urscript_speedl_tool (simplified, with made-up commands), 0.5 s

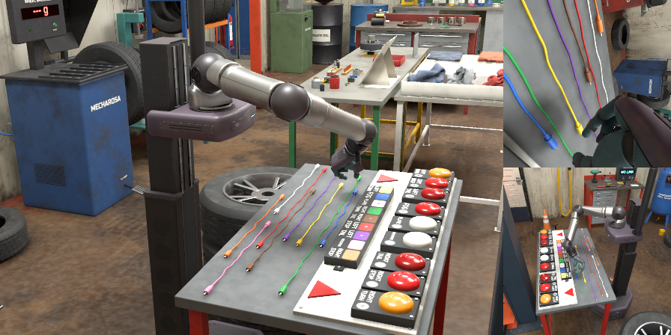R 309 699 1910, 42 74 52, -90 26 36, 12, tips 15 28 124, 15 65 125, 6 44 75, -10 40 66, -21 39 59. Base. Camera 764, -1 33 94, 100 2 0

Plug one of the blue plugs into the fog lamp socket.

speedl(in_tool([0.010, 0.000, 0.011, 0.00, 0.00, 0.00]), a=5)
rq_move(224)
set_thumb([0.000, 0.000, 0.000])
set_index([0.000, 0.000, 0.000])
set_middle([0.000, 0.000, 0.000])
set_ring([0.000, 0.000, 0.000])
set_little([0.000, 0.000, 0.000])
set_base([0.000, 0.000, 0.000])
